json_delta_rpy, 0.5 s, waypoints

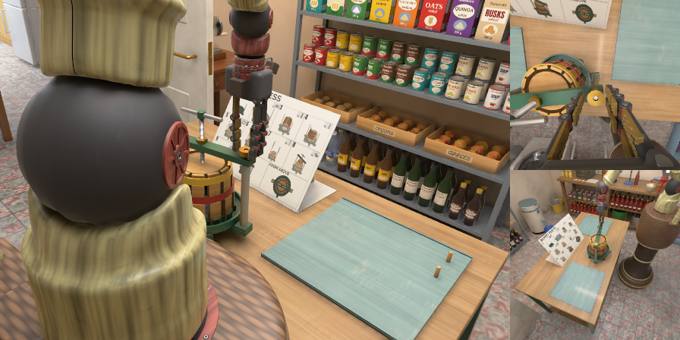R 546 236 269, 0 0 -100, 0 -100 0, 42. Base. Camera -144 -268 678, 72 50 -48, 59 -81 4

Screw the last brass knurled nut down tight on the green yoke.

{"arm": {"position": {"x": -0.1, "y": 0.1, "z": 0.1}, "rotation": {"roll": 0.0, "pitch": -0.1, "yaw": 10.5}, "grip": 0.16}, "base": {"forward": 0.0, "left": 0.1, "turn_left": 0.0}}
